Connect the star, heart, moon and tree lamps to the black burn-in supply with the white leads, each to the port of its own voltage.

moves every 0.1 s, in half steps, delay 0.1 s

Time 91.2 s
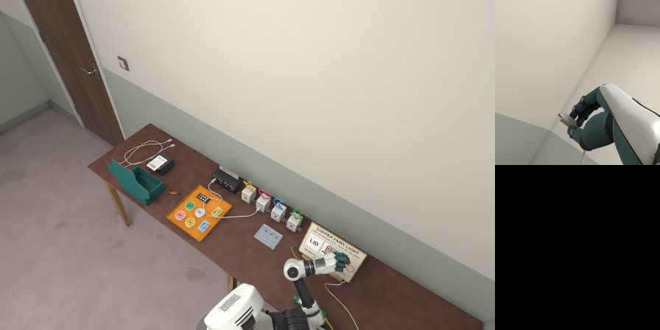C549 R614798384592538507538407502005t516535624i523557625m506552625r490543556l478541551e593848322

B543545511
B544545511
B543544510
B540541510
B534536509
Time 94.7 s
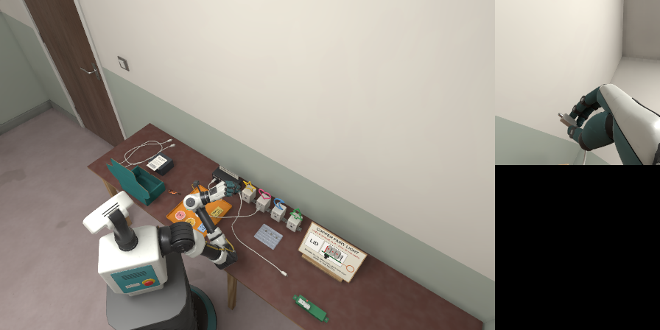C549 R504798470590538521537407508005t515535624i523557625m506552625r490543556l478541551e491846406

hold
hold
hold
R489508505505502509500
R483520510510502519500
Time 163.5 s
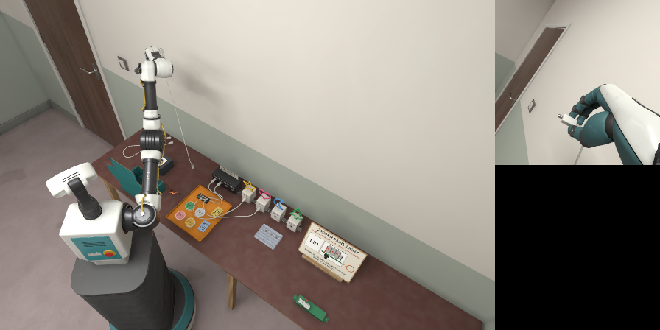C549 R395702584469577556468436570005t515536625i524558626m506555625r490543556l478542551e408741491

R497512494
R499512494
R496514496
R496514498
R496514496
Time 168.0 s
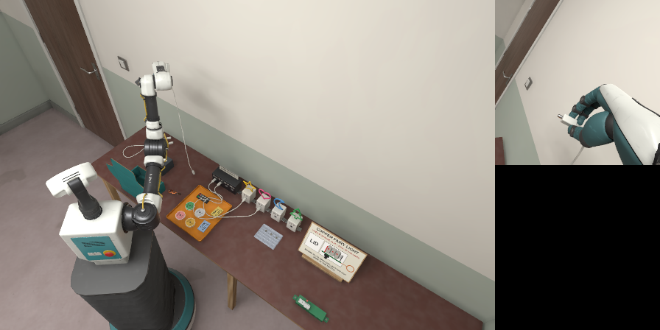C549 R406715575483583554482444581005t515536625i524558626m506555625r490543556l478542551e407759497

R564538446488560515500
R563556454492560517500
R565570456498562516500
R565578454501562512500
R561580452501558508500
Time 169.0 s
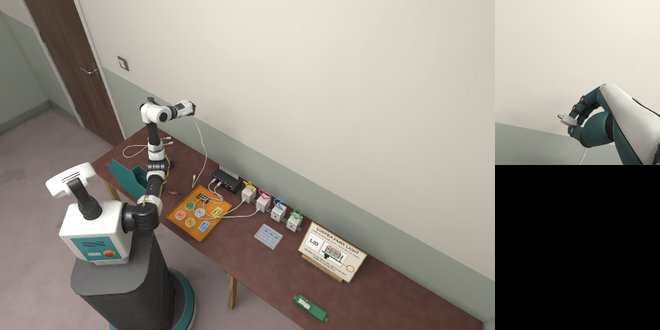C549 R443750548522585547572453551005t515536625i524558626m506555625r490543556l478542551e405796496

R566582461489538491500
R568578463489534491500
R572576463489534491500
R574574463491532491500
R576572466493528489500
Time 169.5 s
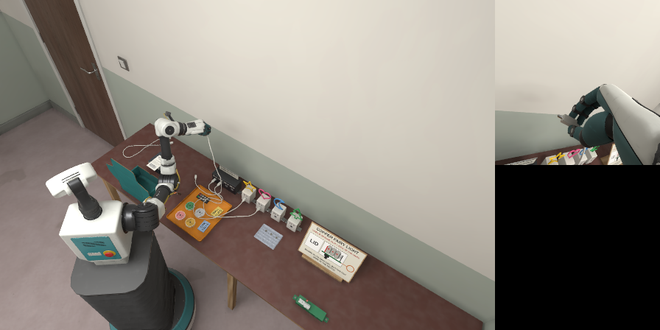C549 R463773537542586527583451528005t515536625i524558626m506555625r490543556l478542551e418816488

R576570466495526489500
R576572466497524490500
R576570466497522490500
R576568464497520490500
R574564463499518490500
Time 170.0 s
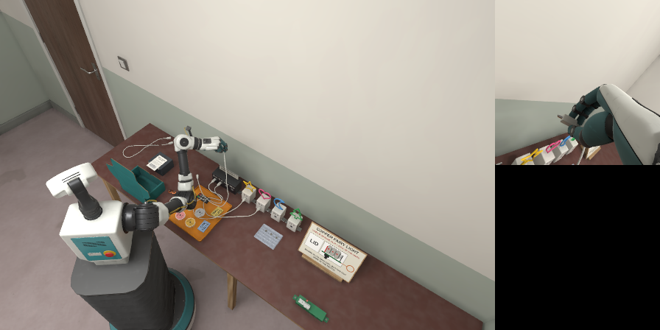C549 R485794528555583512582444510005t515536625i524558626m506555625r490543556l478542551e439830471

R559550470499514490500
R538532478499510492500
R517514488
hold
hold
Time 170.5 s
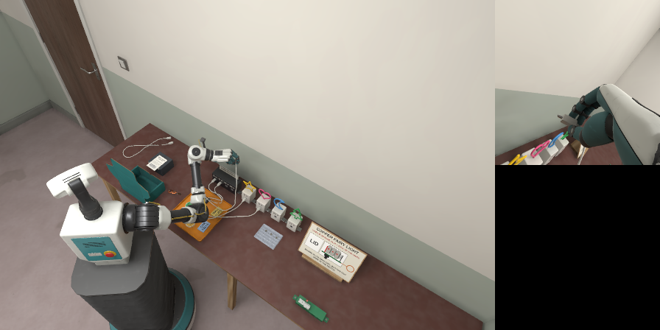C549 R500806521562578505578438501005t515536625i524558626m506555625r490543556l478542551e453834457

hold
hold
hold
R498498500
hold
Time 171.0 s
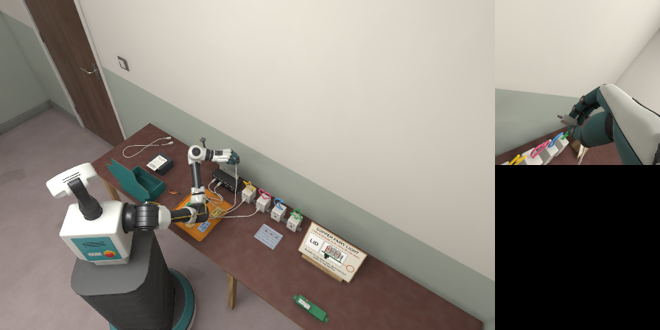C549 R500806521562578504578438501005t515536625i524558626m506555625r490543556l478542551e453834457

hold
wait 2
R496496500 B499499500
R494496499 B498498501
R494496499 B497497501
R492496501 B496496501
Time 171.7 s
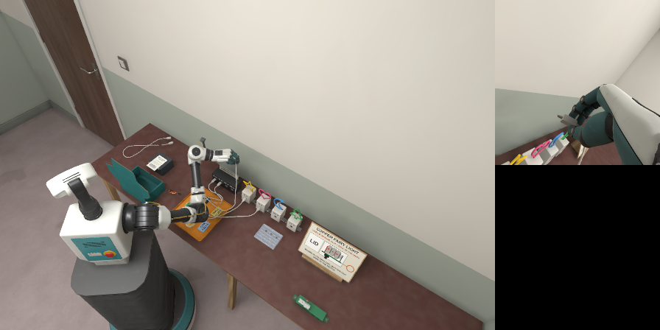C549 R500806521562578505578438501005t515536625i524558626m506555625r490543556l478542551e453834457

R490496503 B496495502
R490496503502502500500 B495494502
R487496505 B494493502
R485496505 B493493503
R485496505 B492492503
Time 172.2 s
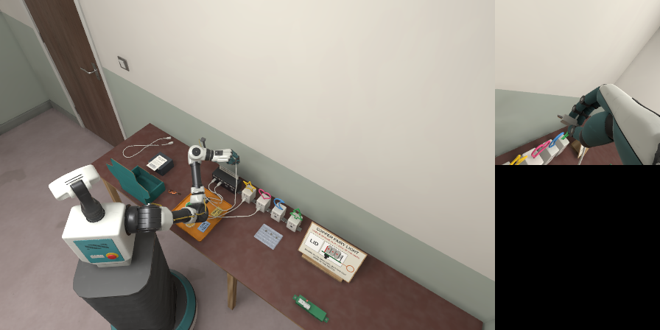C549 R500806521562578505578438500005t515536625i524558626m506555625r490543556l478542551e452834457

R483496506500502498500 B492491503
R483496508 B491490504
R483498510500502500500 B491490504
R481496508 B490489504
R479496508 B490489504
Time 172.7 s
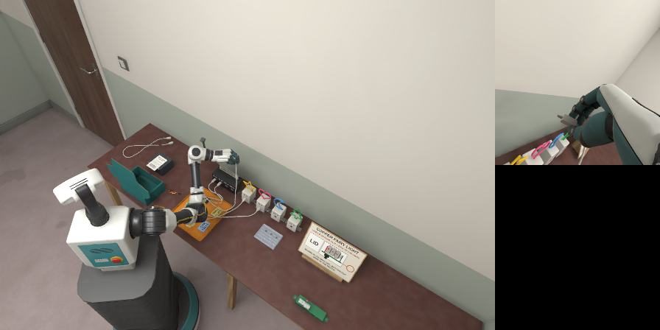C549 R500807522562578505578438500005t515536625i524558626m506555625r490543556l478542551e451835458

R481496508500502500500 B489489504
R479496510 B489488504
R477496510500502500500 B489488504
R479496510 B489488505
R481496510500502500500 B489488505
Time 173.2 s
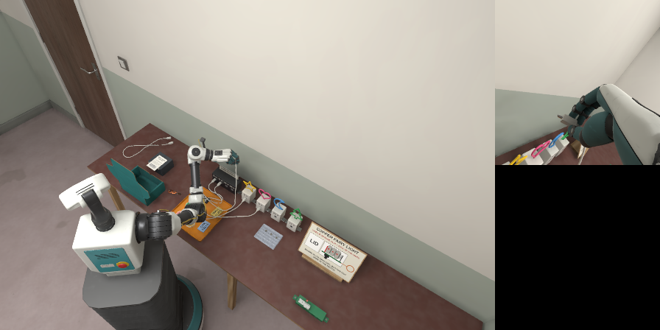C549 R500806521562578505578438501005t515536625i524558626m506555625r490543556l478542551e451835458

R479496510 B489487504
R479496508 B489488504
R481498510500502500500 B489488504
R479496510 B489488504
R479496508 B490489504
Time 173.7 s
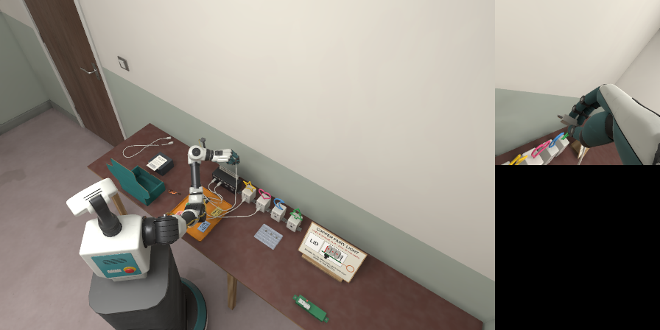C549 R500807521562578505578438501005t515536625i524558626m506555625r490543556l478542551e451834457

R481496508500502500500 B490490504
R483496508 B491490504
R483496506 B491490504
R485496507 B491491503
R485496507500502500500 B492492503
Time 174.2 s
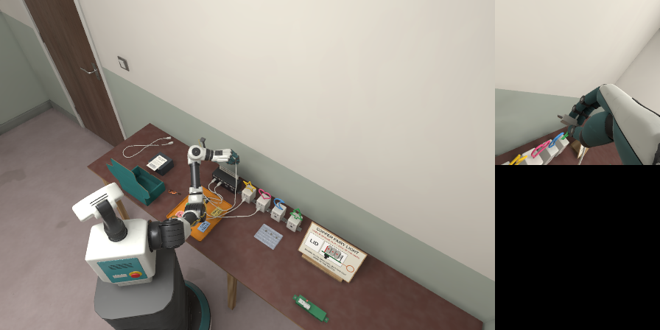C549 R500806521562578505578438501005t515536625i524558626m506555625r490543556l478542551e452833456

R485496505 B493492503
R485496505 B494493503
R490496503 B495494502
R490496503 B496495501
R492496501 B496496501
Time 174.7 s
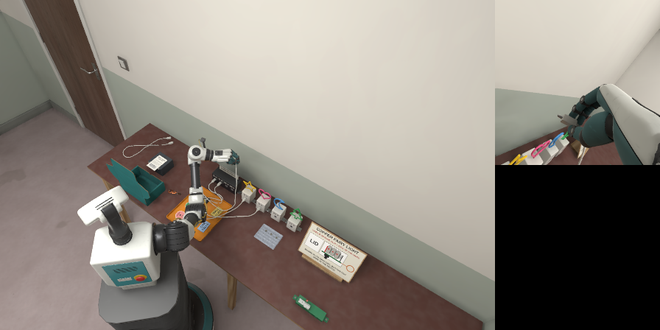C549 R500806521562578505578438501005t515536625i524558626m506555625r490543556l478542551e452832455

R494496499 B497497501
R494496499502502500500 B498498501
hold
hold
R496496500 B499499501
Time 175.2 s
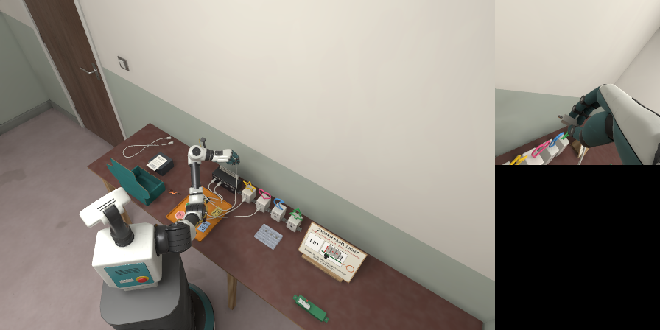C549 R500807521562578505579438500005t515536625i524558626m506555625r490543556l478542551e452831455

R494496499 B498498501
R494496499 B497497501
R494494499 B496496501
R492494501 B495495502
R489496505500502500500 B494495502
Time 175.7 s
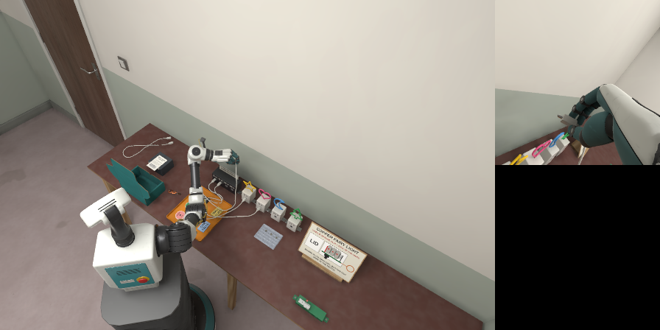C549 R500806521562578505578438501005t515536625i524558626m506555625r490543556l478542551e453831454

R487498507 B493494502
R487496507 B493493503
R487496507 B492492503
R487496509 B491492503
R485496508500502500500 B490491503
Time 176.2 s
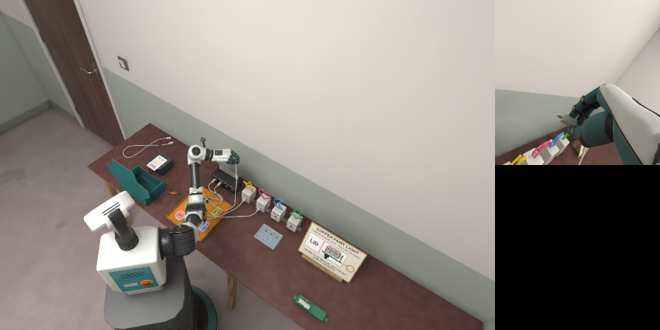C549 R500807522562578505578438501005t515536625i524558626m506555625r490543556l478542551e454829453

R481496508 B490490504
R481496508500502498500 B489490504
R483496512 B489490504
R483496512500502500500 B489490504
R481496512 B488489504
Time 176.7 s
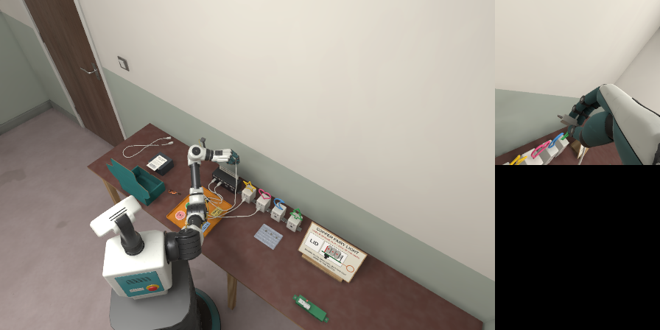C549 R500806522563578505578437501005t515536625i524558626m506555625r490543556l478542551e455826451

R481496512 B488489504
R481496510500502500500 B488488505
R481496510 B488488505
R481496512 B488489504
R481496512502502500500 B488489504
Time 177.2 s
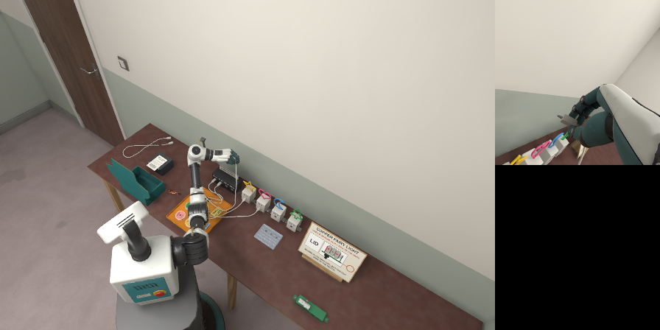C549 R500806522562578504578438501005t515536625i524558626m506555625r490543556l478542551e457822449

R481496512 B488489504
R483496510 B488490504
R483496510500502500500 B489490504
R481496508 B490490504
R483498510 B490490504
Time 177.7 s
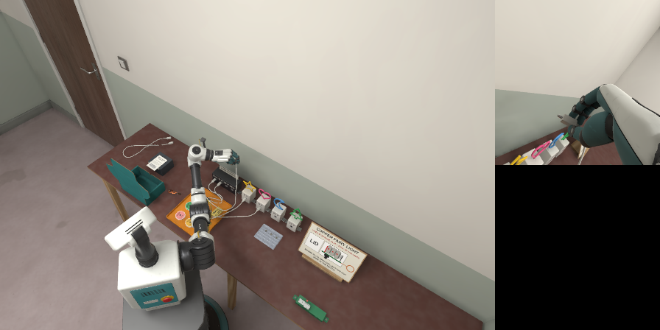C549 R500806521562578505578438500005t515536625i524558626m506555625r490543556l478542551e459818447

R487496509 B490491503
R487496507500502500500 B491492503
R485494505 B492493503
R485494507 B493493503
R487496505 B494494502
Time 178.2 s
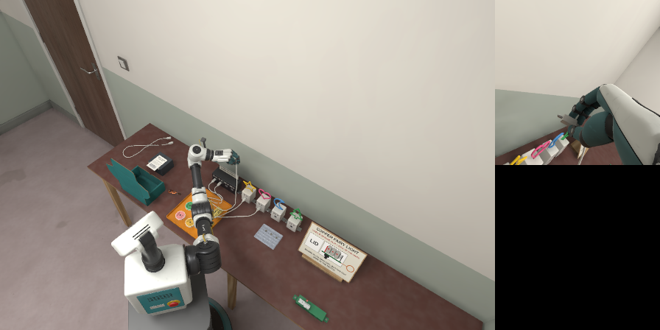C549 R500806521562578505578438500005t515536625i524558626m506555625r490543556l478542551e462813445

R491498505 B495495502
R494496503 B495496502
R494496501 B496497501
R494496499500502500500 B497498501
R494496497 B498498501
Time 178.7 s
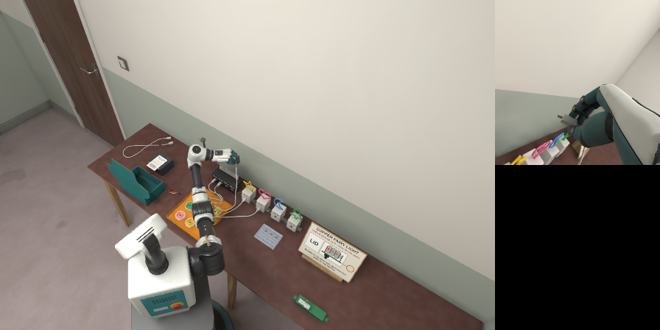C549 R500807522562578505578438501005t515536625i524558626m506555625r490543556l478542551e463811444

hold
hold
hold
hold
hold
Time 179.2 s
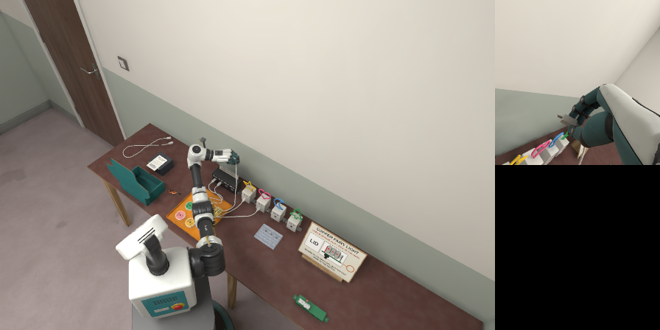C549 R500807522562578504578438500005t515536625i524558626m506555625r490543556l478542551e463810444

hold
hold
R508510483504502502500
R520526466510504505500
R534546445515504508500
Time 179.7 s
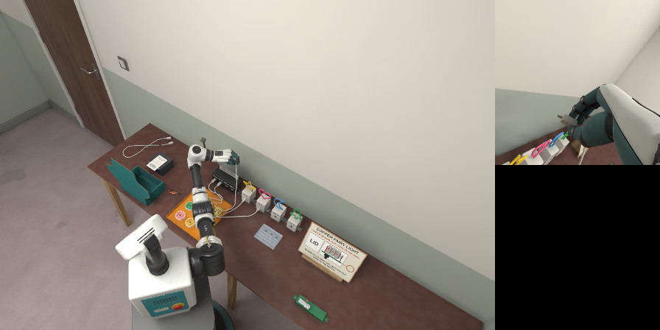C549 R501808520562579505579438499005t515536625i524558626m506555625r490543556l478542551e464812444

R544560428517506510500
R546566420519504510500
R546566420521502510500
R549568419521500512500
R548566421519498512500
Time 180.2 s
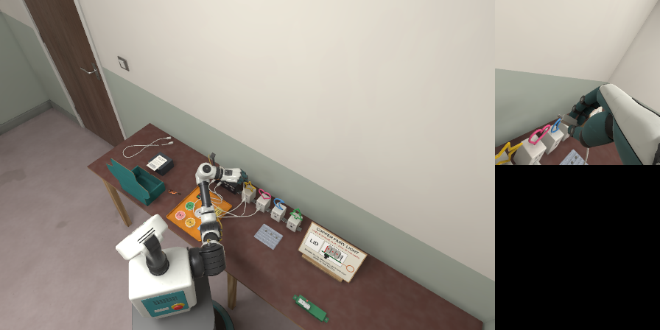C549 R513825503554582517584447487005t515536625i524558626m506555625r490543556l478542551e474836428

R550566423517498512500
R554568425517498512500
R558568428515498514500
R561568432512498515500
R565568436508500515500
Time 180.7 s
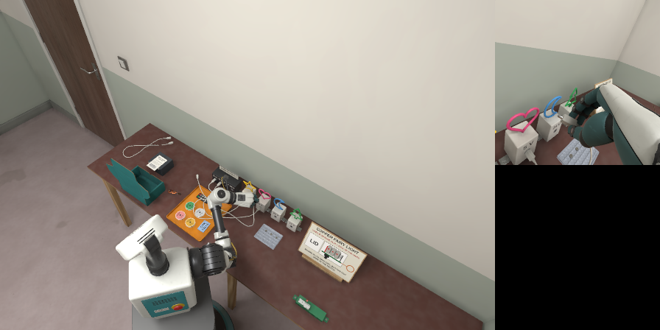C549 R527845483543584533590461482005t515536625i524558626m506555625r490543556l478542551e494852402

R566568443504502517500
R568566447500506518500
R572564449494510517500
R575564452490512519500
R577564458490516521500
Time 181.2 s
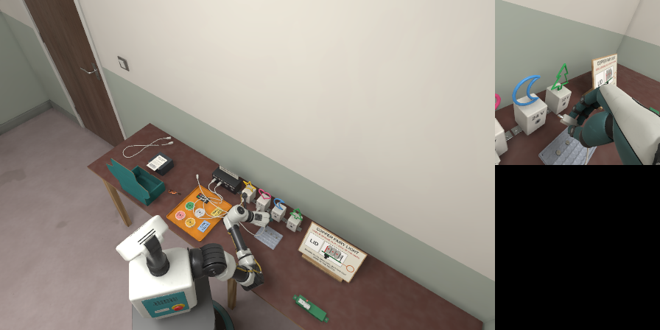C549 R547865467530589534595477478005t515536625i524558626m506555625r490543556l478542551e525845381

R578564462492520523500
R578564468493522527500
R567558477499524530500
R552550485505526531500
R535536494507522527500
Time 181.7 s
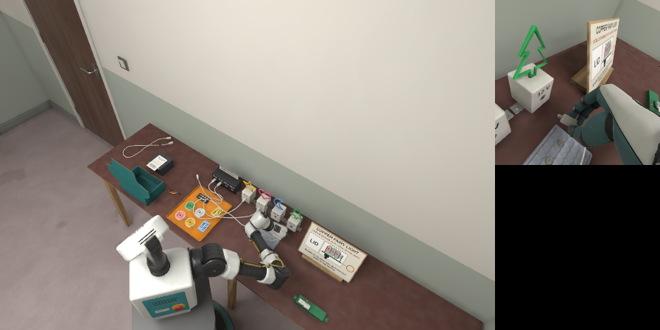C549 R568883458513596525592497461005t515536625i524558626m506555625r490543556l478542551e549823377

R520522500510518521500
R508508501507510513500
hold
R498496500
hold
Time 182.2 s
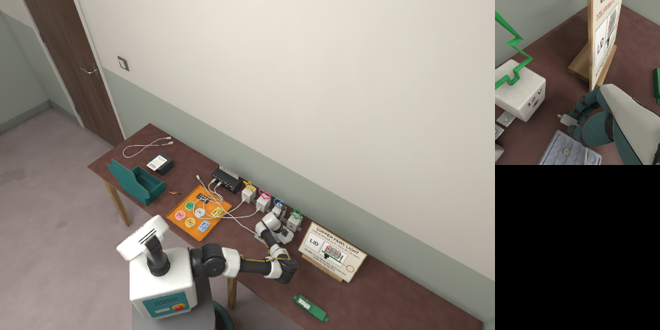C549 R573890457501596530585515449005t515536625i524558626m506555625r490543556l478542551e555813379

hold
hold
hold
R498498502
hold
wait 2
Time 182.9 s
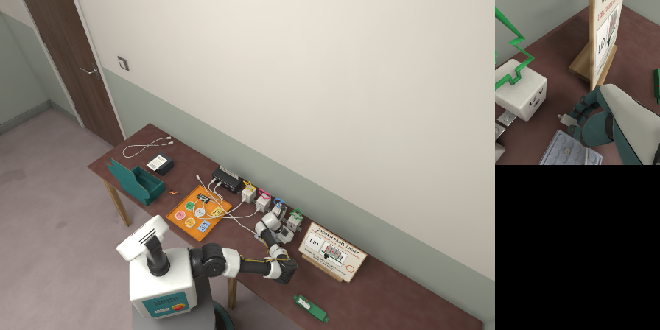C549 R573890458501596529585515450005t515536625i524558626m506555625r490543556l478542551e554815379

R503496506492504503500
R508496515485508508500
R512496523481512512500
R513496526478512514500
R511496525481510512500
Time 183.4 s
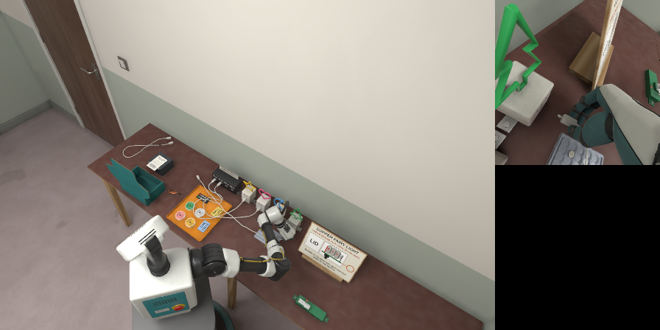C549 R575890461496598518580514442005t515536625i524558626m506555625r490543556l478542551e548822385

R510496519487506507500
R508496517
R508496515
R505496509
hold
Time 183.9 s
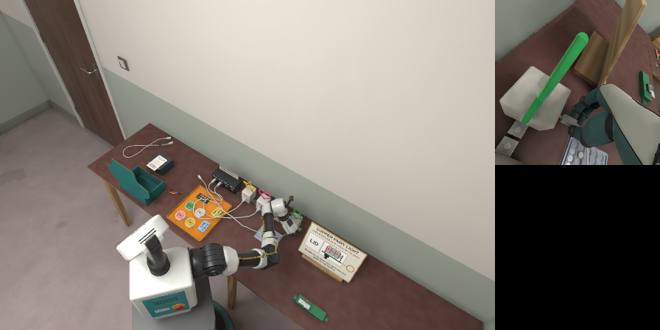C549 R578890466491599510577513438005t515536625i524558626m506555625r490543556l478542551e539829398

hold
hold
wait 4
R500496500
R502496502
R502496504
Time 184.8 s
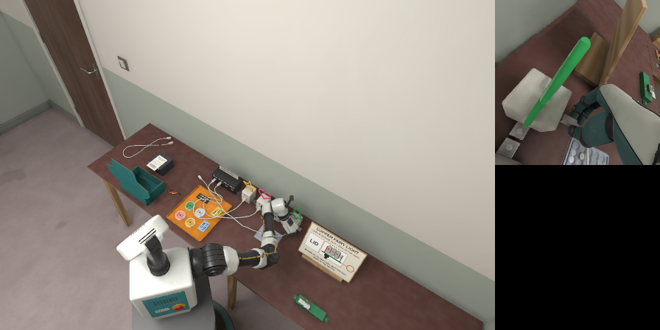C549 R579890466492599511578513438005t515536625i524558626m506555625r490543556l478542551e538829399

R502496504
R502496504
R502496504
R502496504
hold
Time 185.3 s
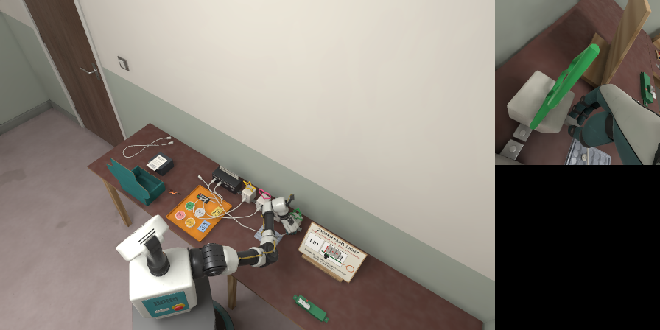C549 R580890468491599510577513438005t515536625i523558626m506555625r490543556l478542551e537829401

hold
hold
R501494506
R505494511
R505494513
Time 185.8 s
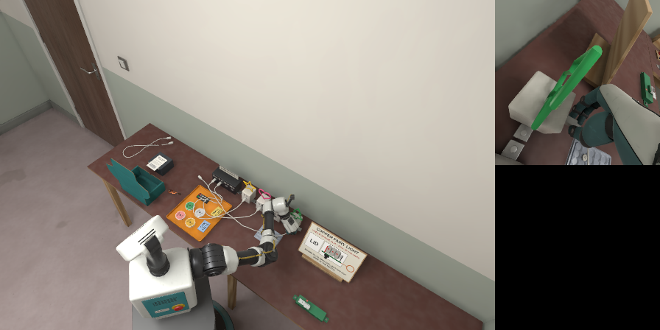C549 R580890468491599510577513438005t514536625i523558626m506556625r490543556l478542551e536829402

R505494515
R506492519
R508492521
hold
R504492519
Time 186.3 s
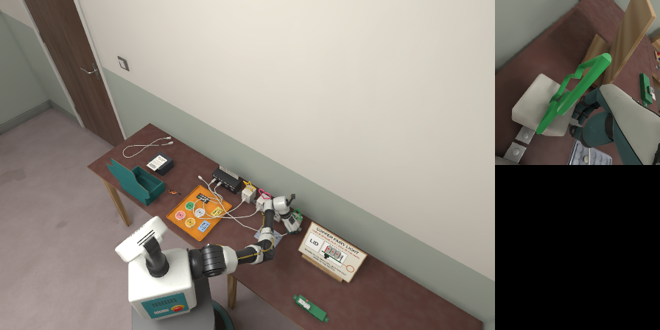C549 R581890469491599509577513438005t512537624i523558626m505557625r490543556l478542551e534829406

hold
hold
R500492516t505522491i498488495m500489495
R498492516t504519493i499489496m500491496
R498490516t504516495i499490497m501492497
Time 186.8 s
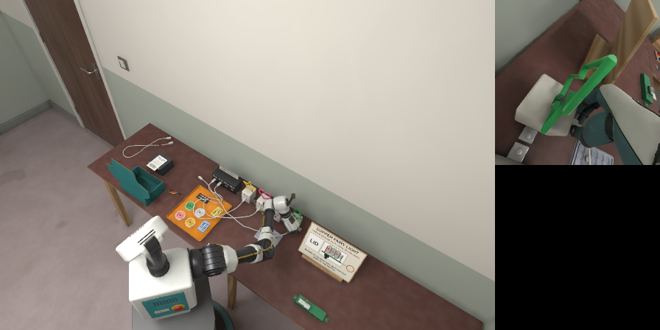C549 R581890470491599509577513438006t512537624i523559626m505557625r490543556l478542551e533829407

Rt504514495i499490497m501493497
R502492516t503513496i498491497
R504492519t503512496i498491497m500493497
R504490521t503511496
Rt503511497m500494498
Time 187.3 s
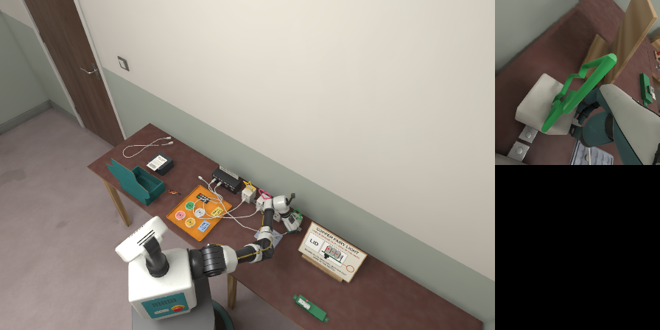C549 R581890470491599509577513437006t513537624i524560626m505558626r490543556l478542551e533830408

Ri499492498
Rt503510497
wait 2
R501492512
R497494506
R494494499m501494497
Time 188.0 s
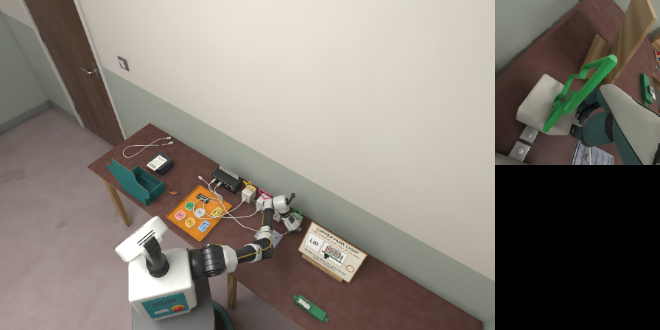C549 R581890470491599509577513437007t513537624i524560627m505558626r490543556l478542551e533830408

R492494497
R492496497
hold
hold
hold
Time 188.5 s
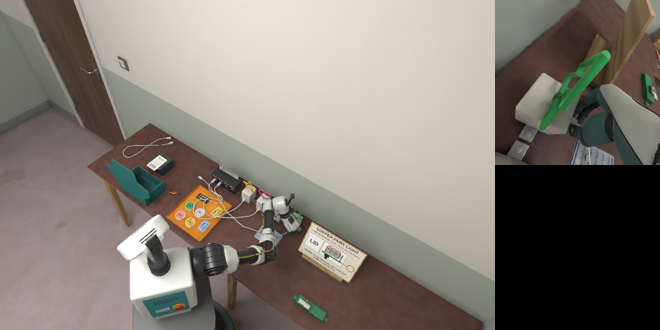C549 R580890470492599511578513438007t515537624i525560627m506558626r490543556l478542551e535830404

R492496497
hold
hold
R496496498500500500500
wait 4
Rt500506498i498494498m500497498r500499501l500500501
Rt500498499i499500498m500503499r500498504l501497503
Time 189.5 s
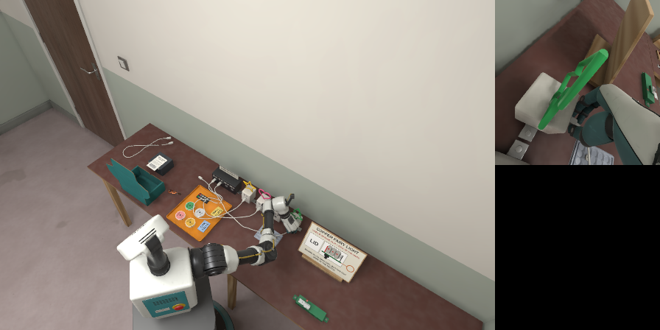C549 R580890470492599511578513438007t515537625i525560627m506558626r490543556l478542551e535830403

Rt500491500i500506499m500508500r500498508l501498505
Rt500489500i500507499m500509500r500499506l501498507
Ri499506499m500508500
Ri499503500m500503500r500500502
R500496498t500499500r500500502l500500502
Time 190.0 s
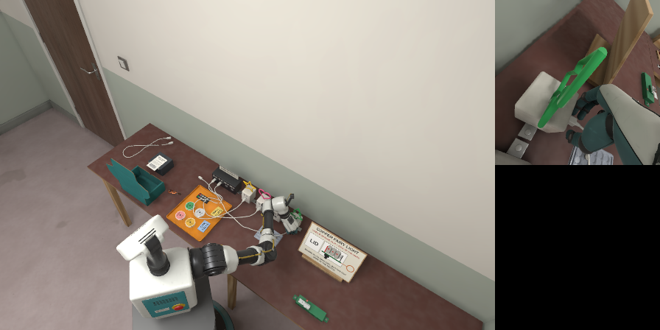C549 R580890469492599511578513438024t515527624i524567625m506567625r490541563l479539558e535830403

R500494498r500500502
R497480494i500499500
R489462489r500499501
R478456498500496498500r500499501
R462462516500490496500
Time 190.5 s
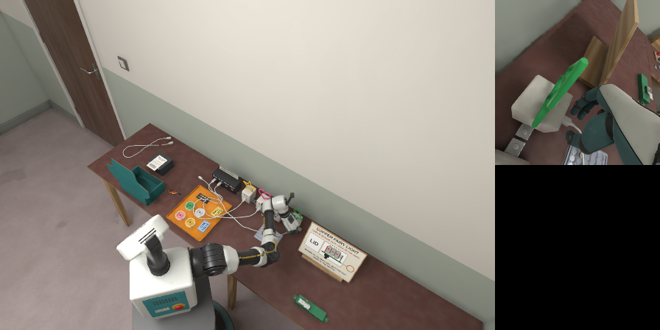C549 R579886468492599511578513438026t515526624i524567626m506567625r490541565l479539560e538828401

R439470542503482492500
R417474564505472486500
R402472574508468483500
R394468575508468481500
R392466571508470481500
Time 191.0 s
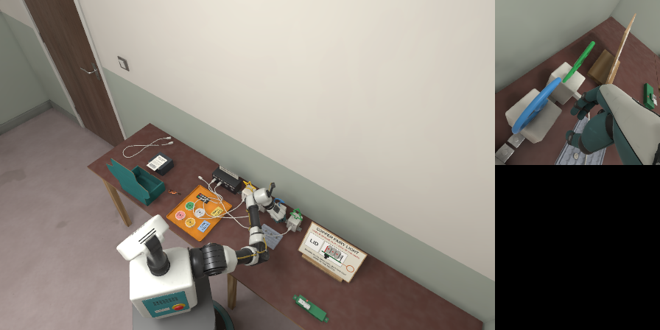C549 R562878481499599514589507455026t515526624i524567625m506567625r490540566l479539560e527836405

R397466566508472481500
R416470550506478484500
R440478532503486488500
R468488517503492494500
R489494505
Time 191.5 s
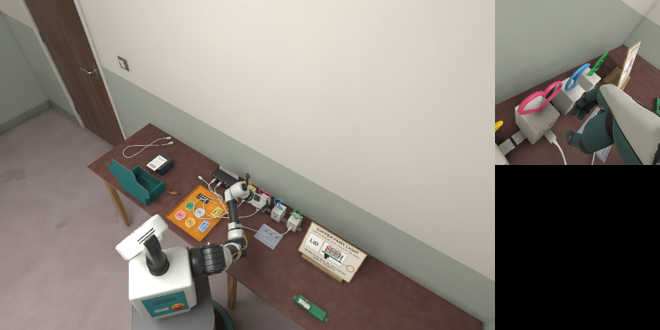C549 R537870497511597520597494477026t515526624i524567625m506567625r490540566l479539560e504843414

hold
R500496496500500500500
hold
B504503501
B511508504
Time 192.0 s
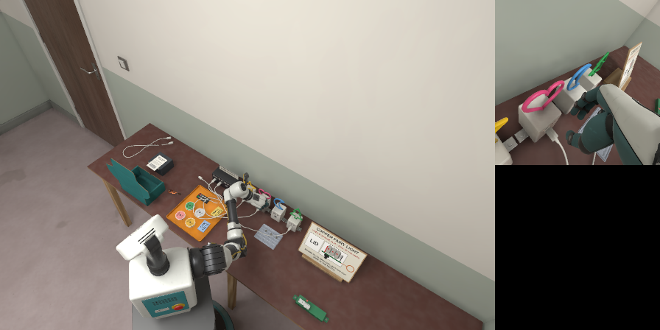C549 R537870497511597521597494478026t515526624i524567625m506567625r490540566l479539560e503843414

B520515506
B528522508
B535528511
B539531513
B542534513
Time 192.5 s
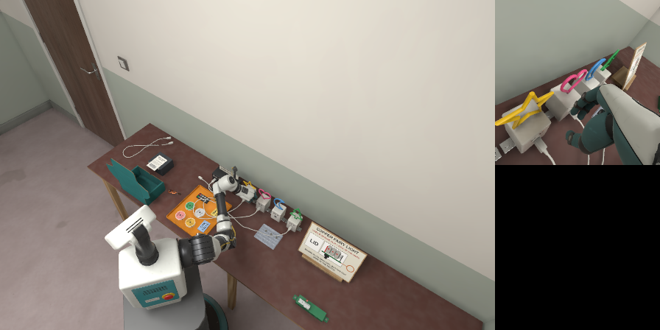C549 R518870511510597521598494481026t515526624i524567625m506567625r490540566l479539560e489843425

B543534513
B541532513
B538530512
B532526511
B526520509
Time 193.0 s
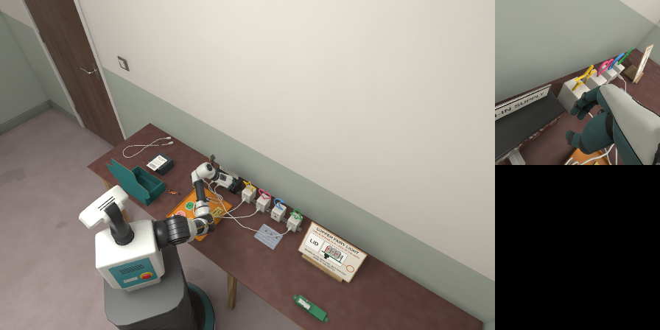C549 R487870532509597521599494485026t515526624i524567625m506567625r490540566l479539560e463843445

B518514506
B509507503
hold
hold
hold
